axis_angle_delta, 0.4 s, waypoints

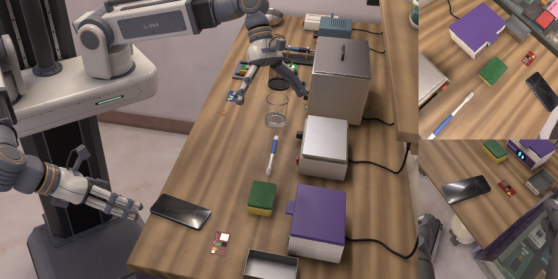R 566 -10 183, 7 77 -64, 96 12 24, 126, tips 0 -75 146, 12 74 147, -12 74 147. L 523 425 262, 64 -17 -75, -9 -99 15, 126, tips 0 92 134, 12 -93 135, -12 -93 135. Camera 1246 -174 852, -69 39 -61, 51 86 -1

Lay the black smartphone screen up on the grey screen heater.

right position: 0.0 0.0 0.0; rotation: 0.55 -0.83 0.13 0.1
left position: 2.2 -9.5 -6.4; rotation: 0.33 0.49 -0.81 20.3; thumb: 0.0 -0.4 0.2; index: 0.0 0.3 0.2; middle: 0.0 0.3 0.2
